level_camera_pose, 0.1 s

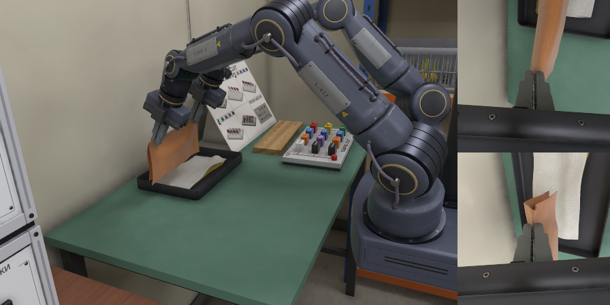R -119 356 1199, -42 89 20, 80 46 -39, 2. L -207 359 1026, -41 89 20, 80 46 -39, 2. Base. Camera 550, -2 37 93, 100 4 0
R470589550458589520580546461002 L448590506459589520580546461002 B500500500

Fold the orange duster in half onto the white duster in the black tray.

R469589560452585523576553462003 L447590517452585523576553463003
